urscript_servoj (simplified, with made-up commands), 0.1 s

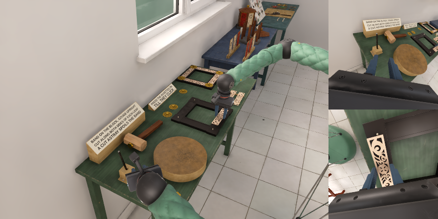R joints 82 45 -94 114 -100 83 -20, 692 -150 841, 0 0 -100, 100 -2 0, 36. L joints 36 82 -38 106 -68 37 -32, 770 513 991, 64 -56 -53, -64 -77 5, 30. Torso joints 627. Base. Camera 375 1005 1688, 42 -71 -57, -86 -50 -1
right: servoj([1.4292, 0.7939, -1.6390, 1.9844, -1.7385, 1.4468, -0.3501])
right: rq_move(171)
left: servoj([0.6205, 1.4277, -0.6613, 1.8581, -1.1912, 0.6434, -0.5505])
left: rq_move(186)
set_torso([0.627])
set_base([0.000, 0.000, 0.0000])

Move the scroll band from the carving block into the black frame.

right: servoj([1.4069, 0.8170, -1.6504, 1.9749, -1.7624, 1.4273, -0.3785])
right: rq_move(177)
left: servoj([0.6346, 1.5314, -0.7188, 1.9808, -1.5088, 0.5735, -0.1341])
